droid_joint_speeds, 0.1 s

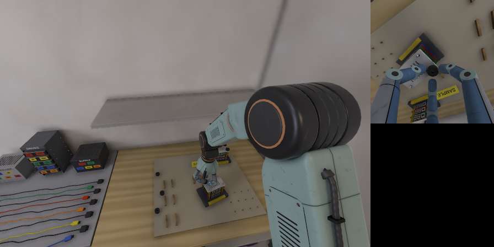R joints -4 24 112 -1 39 -27, 454 31 124, 1 0 -100, 85 53 1, 28, tips 0 -22 147, 19 11 147, -19 11 146. Torso joints 313. Base. Camera 56 195 734, 81 -14 -56, -17 -99 0

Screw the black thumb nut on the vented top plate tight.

[0.01, 0.00, 0.00, 0.04, 0.00, -2.32, 0.80, 0.000, 0.000, 0.000, 0.000, 0.000, 0.000, 0.000, 0.000, 0.000, 0.000, 0.000, 0.000, 0.00]
